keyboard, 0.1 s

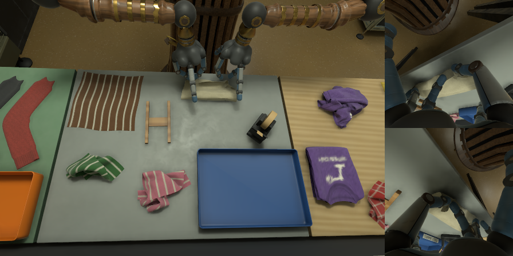R 47 765 553, 14 97 -18, 98 -12 13, 1, tips 0 -6 174, 143 0 159, 0 15 174, -143 0 159. L 207 767 572, -14 98 -17, 95 18 25, 24, tips 0 22 178, 139 0 161, 0 -22 179, -144 0 159. Base. Camera 800, 6 93 37, 100 -7 0

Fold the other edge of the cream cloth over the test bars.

R> z6 middle 0 1 1
